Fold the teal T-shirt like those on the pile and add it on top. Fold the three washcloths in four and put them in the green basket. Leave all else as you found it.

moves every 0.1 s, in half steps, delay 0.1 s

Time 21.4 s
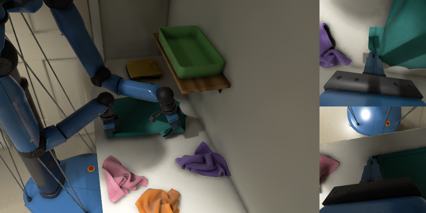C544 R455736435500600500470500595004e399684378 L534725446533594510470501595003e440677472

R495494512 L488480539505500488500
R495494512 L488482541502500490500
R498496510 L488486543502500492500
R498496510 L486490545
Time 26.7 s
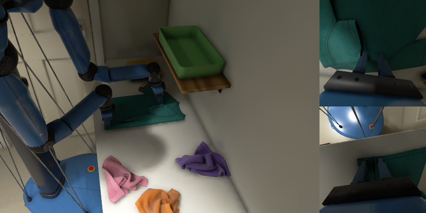C544 R448738458496599516470484594033e404683384 L516738504521598506470500596033e424682489

R493498522514500503500 L491500520500500496500
R495498518510500502500 L493500518
R495498512508500502500 L495498512
R498500506 L498498506
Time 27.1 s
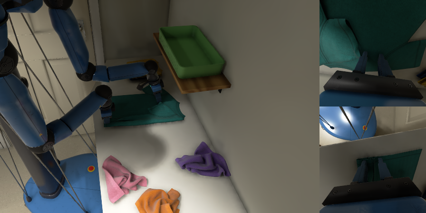C544 R446737463493597524471475592033e404683384 L514738508523597506470501595033e422682489

hold
hold
R502500496496500498500 L498494504502498498500
R503500488492500498500 L496486506502498496500
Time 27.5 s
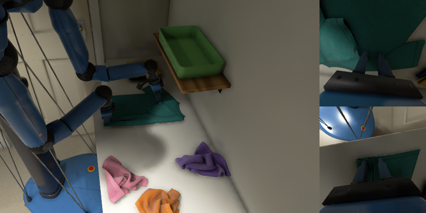C544 R446738463493597524471475592033e404683384 L514738509524597507470501595033e421683489

R505502480488500497500 L494480508502500494500
R507502476486502495500 L491476512502500494500
R507502474486502495500 L489474512502500492500
R507502474486500495500 L487474511502500492500
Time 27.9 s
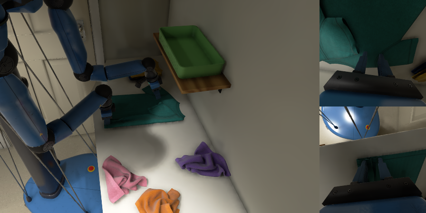C544 R448738458496599515471485594033e404683384 L512733511528595509470501595033e417683488

R505502478488500497500 L483476513502500494500
R505500482490500498500 L483478517502500494503
R505500484490500498500 L483482517500500494500
R505500484490500498500 L481482517500500494500
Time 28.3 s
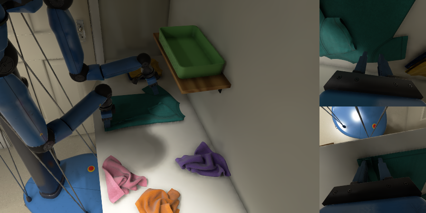C544 R449738454498600508471492595033e404683384 L509729514532594510470501595033e413683487

R505498484492500498500 L481482515502500494500
R505492488494500498500 L481482515502500496500
R502482492498500500500 L481484513
R500474498 L483488511
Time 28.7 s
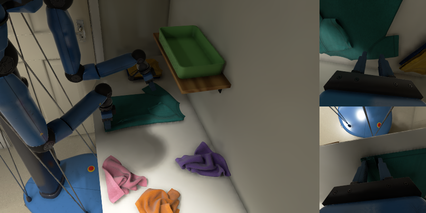C544 R450737451500600502471498596033e404683384 L504724518536593510470501595036e408684486

R500470500502500500500 L485488511
R500468502504500500500 L483488511
R500476500 L486490509
R500484500 L492494508
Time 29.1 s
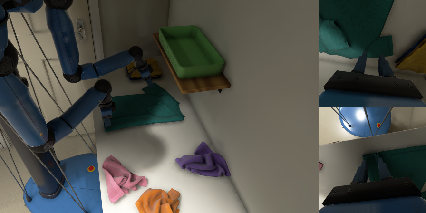C544 R450730451499600504471496596033e404683384 L501722520536593510470501595036e407684486

R500490500 L496496504
hold
hold
L500500498
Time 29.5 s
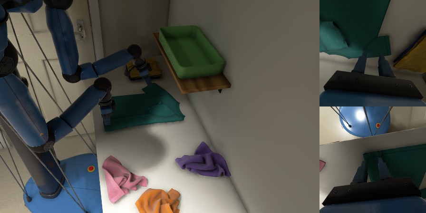C544 R450729451499600504471496596033e404683384 L500721521536593510470501595036e407684486

R500500498
R500500496502500500500 L500500496 B500501500
R500500494 L502500492 B499503501
R502500492 L502500490 B499504501
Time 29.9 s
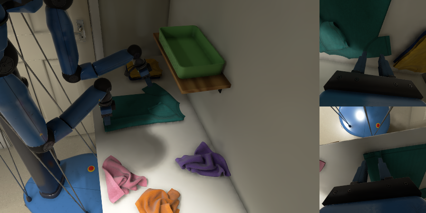C544 R450729451499600505470495595033e404683384 L500721520536593511470501595036e406684486

R502500490 L502500490 B499505501
R503498488 L505500488 B498506502
R503498486 L505500484500502500500 B498507502
R503500484 L505498482 B498507502
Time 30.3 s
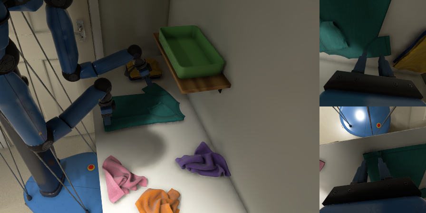C544 R450729451499600505470495595033e403683385 L500721521536593511470501595036e405684489

R503500480500502500500 L505498480 B498508502
R505500478 L507500476 B497509502
R505500476 L507500474 B497510503
R505500476 L507500474500502500500 B497511503
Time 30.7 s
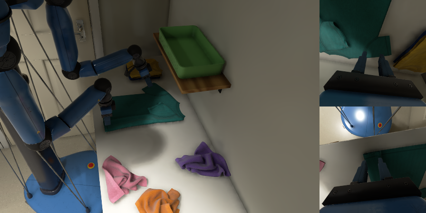C544 R450729451499600506470494595033e400684387 L500721520536593511469501595036e404684493

R503500474498502500500 L507500472 B497512503
R505500472 L509500470 B497512503
R507500470 L509500468500502500500 B496512504
R505500470500502500500 L510498466 B496513504
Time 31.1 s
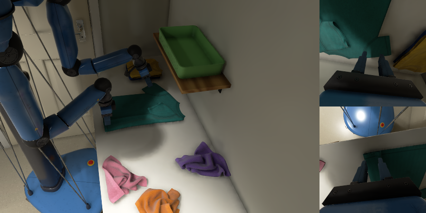C544 R450729451499600505470495595033e397683390 L500721521536593511470500595036e402684499

R506500468 L510498464 B496514504
R506498466500502500500 L510500464498502498500 B496515504
R508500466 L510500464 B496515504
R508500466 L510500462500502500500 B496516504
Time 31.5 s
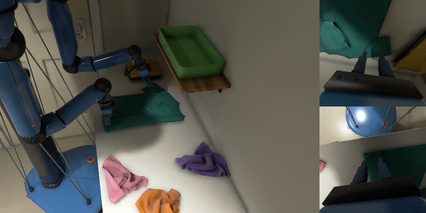C544 R450729451499600505470495595033e393683394 L500721521536593511469501595036e401684506

R508500466500502500500 L512500463 B496516504
R506500464 L512500461500502500500 B495516504
R508500462 L512498461 B495515504
R508498462498502500500 L510498460500502500500 B495516504
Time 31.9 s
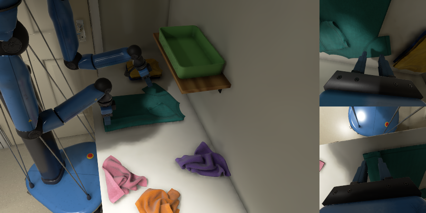C544 R450729451498600505470494595033e388683399 L500721521536593511469500595036e401684514

R506500462 L510500460 B496516504
R508500464500502498500 L512500461498502500500 B496516504
R508500464 L512500461498504500500 B495516505
R508500464500502500500 L512500461 B495516505
